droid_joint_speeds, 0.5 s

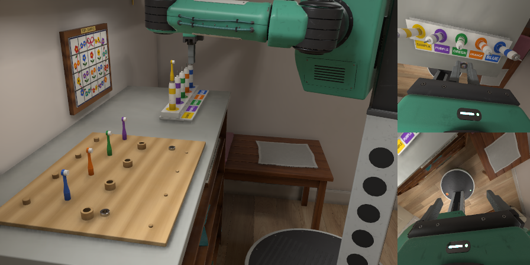R joints 117 46 -75 138 -52 97 -83, 302 -159 336, 0 0 -100, 0 -100 0, 110. L joints 93 18 -89 90 93 -93 94, 593 9 176, -1 1 -100, 38 -93 -1, 17. Torso joints 650. Base. Camera -154 1152 426, 49 -79 -38, -85 -53 2

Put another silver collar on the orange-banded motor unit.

[0.00, 0.00, 0.00, 0.00, 0.00, 0.00, 0.00, 0.00, 0.01, -0.31, 0.00, -0.53, 0.00, 0.00, -0.23, 1.00, 0.000, 0.000, 0.000, 0.000]
